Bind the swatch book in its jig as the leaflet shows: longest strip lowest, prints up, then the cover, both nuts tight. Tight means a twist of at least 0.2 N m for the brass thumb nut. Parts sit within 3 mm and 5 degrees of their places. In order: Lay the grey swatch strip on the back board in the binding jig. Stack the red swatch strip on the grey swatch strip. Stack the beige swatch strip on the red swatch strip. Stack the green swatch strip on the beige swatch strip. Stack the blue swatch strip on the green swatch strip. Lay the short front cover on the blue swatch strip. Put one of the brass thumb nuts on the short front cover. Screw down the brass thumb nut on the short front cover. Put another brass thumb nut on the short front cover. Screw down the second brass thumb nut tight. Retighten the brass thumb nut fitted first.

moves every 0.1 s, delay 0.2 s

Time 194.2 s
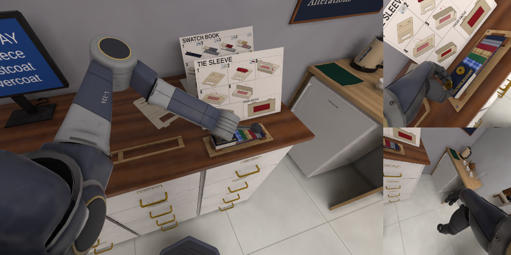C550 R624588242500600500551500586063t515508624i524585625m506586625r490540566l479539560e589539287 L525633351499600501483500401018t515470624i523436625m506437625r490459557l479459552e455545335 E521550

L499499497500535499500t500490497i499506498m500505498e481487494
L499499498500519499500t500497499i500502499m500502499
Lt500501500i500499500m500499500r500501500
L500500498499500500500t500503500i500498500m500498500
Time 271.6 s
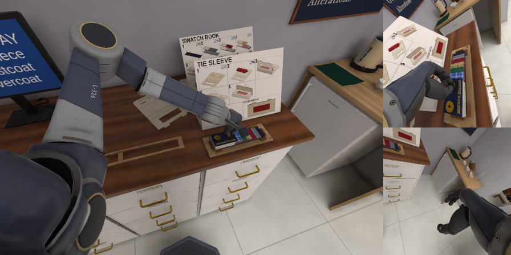C550 R624589242500600499551500586063t515508624i524585625m506586625r490540566l479539560e588539287 L537630354504600504429505430008t516464623i524441625m506441625r490459561l478459555e449538333 E521550

L500499499500500500500i500499500r500500502l500500502
Lr500500502
Lr500500502
L499500499500498500500t500497500i500503500m500503500l500501501
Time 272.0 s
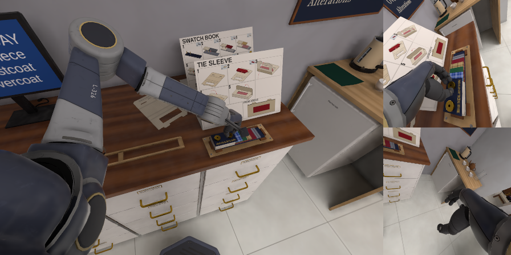C550 R624589242500600500551500586063t515508624i524585625m506586625r490540566l479539560e588539287 L537629354504600504428505430015t515468624i524438625m506438625r490459564l478460558e449537333 E521550

L499500499500486500500t500494498m500502499l500501500
L500500499500474500500t500497500m500502500
L500500498500468500500t500494498i499503499m500503499e524510502
L500500499500467500500t501487496i499506498m499506498r500500497l501499498
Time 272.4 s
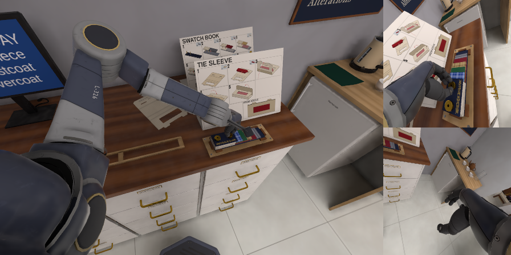C550 R624589242500600500551500586063t515508624i524585625m506586625r490540566l479539560e589539287 L537630354503600504439505421009t515465623i524440625m506440624r490459565l478461559e450539334 E521550

L501499499501467500500t500499500i500501500m500501500r500500501l501500500e533508499
L501499499501467500500t501497499i500503499m500502499r500500499l500500499
L500500499500467500500t499509503i501497501m500497502r500500502l500500502e534509496
L499501499500469500500l500500501
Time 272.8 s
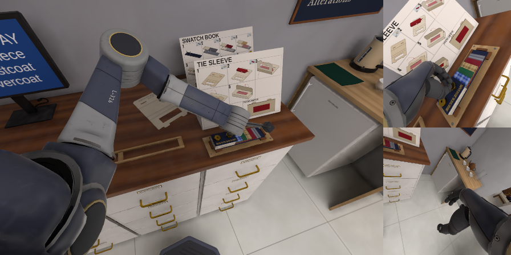C550 R624588242500600500551500586063t515508624i524585625m506586625r490540566l479539560e588539287 L537629354501600506484506401000t516458622i523444624m506443624r490459565l479461558e461542334 E521550

L499503499500481501500
L499507498
L498509500500499500500
L498511499
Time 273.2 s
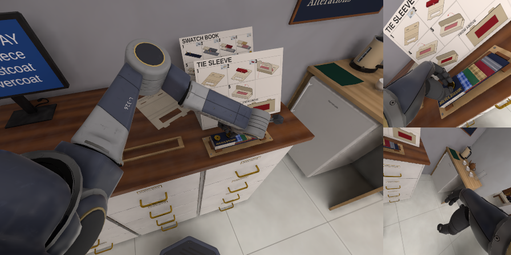C550 R623589242500600500551500586063t515508624i524585625m506586625r490540566l479539560e588539287 L537630354499600505520505402009t515465624i524442625m506441625r490459566l479461560e472546333 E521550

L498514498i500498501m501499501
L498517498499503501500i500497501m501498501
L498517498498515501500t501499500i500496502e490503503
L497517498497527501500m501497502e478498505
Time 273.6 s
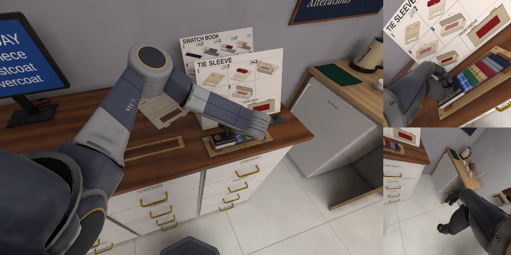C550 R624589243500600500551500586063t515508624i524585625m506586625r490540566l479539560e589539288 L538631356499600507521507402008t514466624i524443624m506443624r490459566l479461560e474548334 E521550

L497517498497533501500i501496502m501496502e473496505
L497517498497535501500m500496503e471496504
L498517498498535501500t497498500i502495503m500495503e472498503
L498518497498535502500t494499500e474499502
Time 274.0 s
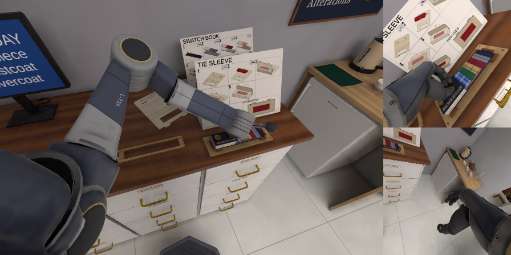C550 R624589243500600500551500586063t515508624i524585625m506586625r490540566l479539560e589539289 L538631357502600508483508402008t519466624i522443624m507443624r490459566l479461560e466545336 E521550

L498518497498535502500t492499500i502494502e476499501
L498518497498533502500t490499500i503493502m500495502e481499500
L498518497498521501500t489499499m500494502e492501500
L496517499498508501500t489500500i501499500e499505501
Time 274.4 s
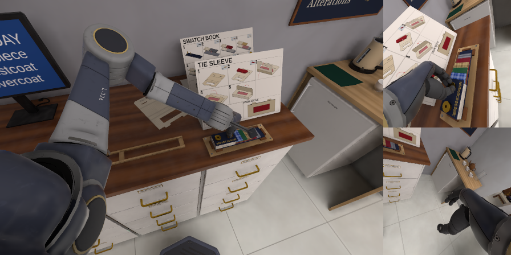C550 R624589243500600500551500586063t515508624i524585625m506586625r490540566l479539560e589539289 L538631357504600506438508422008t522465625i522442625m506442625r490459566l479461560e455540336 E521550

Lt488501500i499503499e500509502
Lt488502500i499504498m501494504
L496516501t488503500
L496514502t488503500m502494505
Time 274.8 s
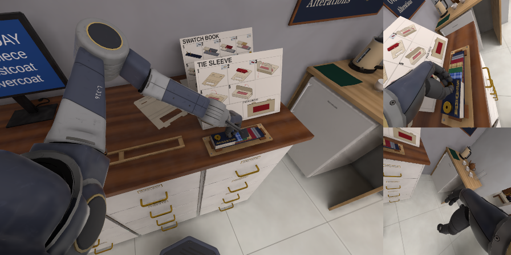C550 R624589243500600500551500586063t515508624i524585625m506586625r490540566l479539560e588539289 L538631356505600505429507430007t518463624i524439626m506442624r490459566l479461560e452538335 E521550

L496510501t488504500m502493505
L496505501t487504500
L496500501t490508500i500496500m501489504e496501500
L496497500500501501500t496509500m501487504e495500500
L497495500t505504500
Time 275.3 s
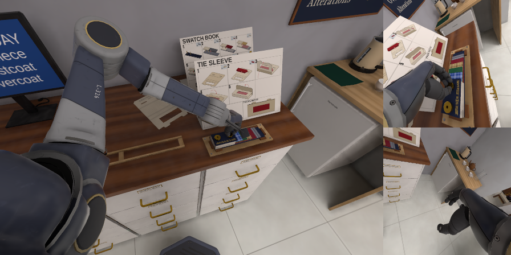C550 R624589243500600500551500586063t515508624i524585625m506586625r490540566l479539560e588539288 L538631355504600504429506430007t509464624i524441625m507442625r490459566l479461560e452537334 E521550

Lt509500501m500496501
Lt508498501m499505498
Lt505498500m499507497
hold
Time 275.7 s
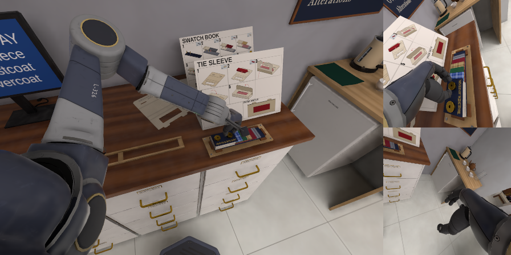C550 R624588242500600499551500586063t515508624i524585625m506586625r490540566l479539560e588539287 L537629355503600504429505430022t510471624i524437625m508430628r490459566l479461560e450536333 E521550

L499500499500498500500t501496500i500503501m500506499
L499500499500486500500t501496499i499501500m500503499
L499500498500474500500t501486496i499506498m499507497r500500498l500500498e515510503
L500499498500468500500t500497499i500503499m500502499r500501500l501500500
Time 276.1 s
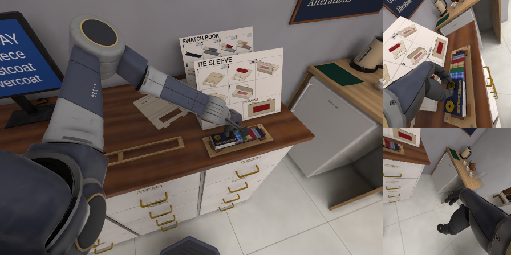C550 R624588242500600500551500586063t515508624i524585625m506586625r490540566l479539560e588539287 L537629355503600504429505429015t515468624i524438625m507438626r490459566l479461560e450536333 E521550

L501499498500467500500t501492498i500506499m500505499r500500498l500500499e528509501
L501500499501467500500t501488496i499508498m500506498r500500497l500500497
L500500499501467500500t500503501i500499500m500499500r500500501l500500501e532510498
L500500499500467500500t499509503i501495502m500495502
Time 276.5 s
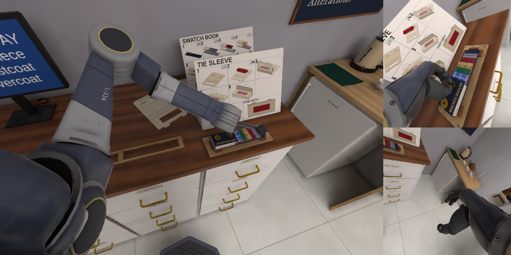C550 R624589242500600500551500586063t515508624i524585625m506586625r490540566l479539560e588539287 L537629354502600505466505406002t516460622i524443624m506443624r490460565l479461559e459540334 E521550

L500501499500469500500t499510503r500500502l500500502e531510495
L499503499500481501500i500498501r500500501
L499506499500494501500
L498509499
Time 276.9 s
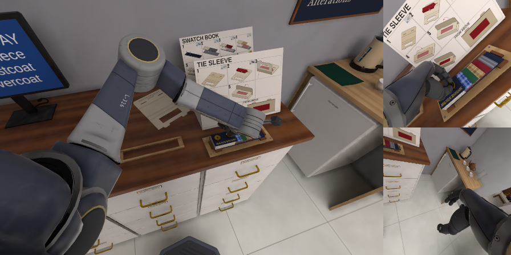C550 R624589242500600500551500586063t515508624i524585625m506586625r490540566l479539560e588539287 L537630354500600505515505401007t515463624i524441626m506441625r490460566l479461559e472544333 E521550

L498511499
L498515498
L498517498498503500500
L498518498498514501500i501498501
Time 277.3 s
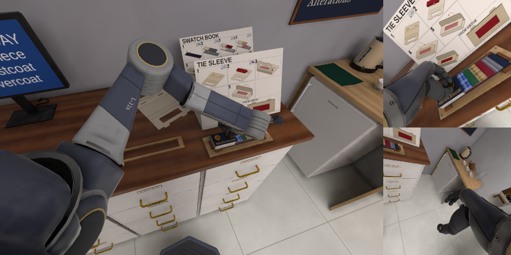C550 R624589243500600500551500586063t515508624i524585625m506586625r490540566l479539560e589539287 L538631355499600507521507402009t515466624i523442625m506442625r490460566l479461559e474546333 E521550

L497517498497527501500i501497501e479499505
L497517498497533501500t500499500m500497502e473495505
L497517498497535501500m500498501e472496504
L498517497498535501500t497495499i501500501m500500501r500500499e473498503
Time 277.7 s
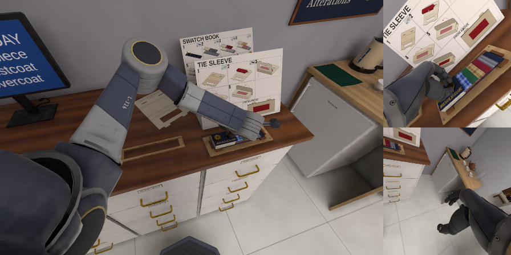C550 R624589243500600500551500586063t515508624i524585625m506586625r490540566l479539560e588539289 L538631357500600508502508400008t517466624i523443624m506443624r490460566l479461559e470545335 E521550

L497517498498535502500t496494498i500502499m500501500r500500497l501500498e474499502
L496516500498535502500t497494499i499504499e476498501
L496516501499532501500t496494499m500500501r500500497l501500497e478502501
L495515502500520500500t497494498i499504499r500500497e485508502
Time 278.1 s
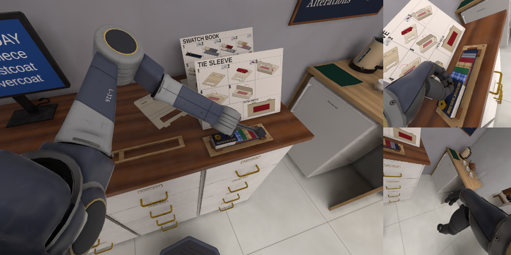C550 R624589243500600500551500586063t515508624i524585625m506586625r490540566l479539560e589539289 L538631356503600506453507412004t520462623i524441625m506445623r490460565l479461559e458540336 E521550

Lt496494498m500499501l500500497
Lt496496499m500498502r500500497
Lt496497499i500502499l500499498
Lr500500497l500499498
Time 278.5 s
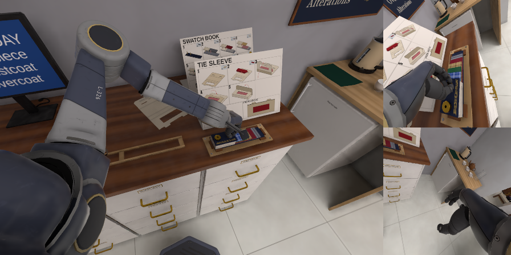C550 R624589243500600500551500586063t515508624i524585625m506586625r490540566l479539560e589539289 L538632355505600505429507430001t520460622i523442625m505447621r491460561l479461556e452539335 E521550

L496512504r499499498l500499498
L495508504t496495499i499502499r499499498l500499498
L495502503t496494499i499503499m501499502
L495497503500500501500r500499499
L496494503t496497499i500502500m500497502r500500501l500500501
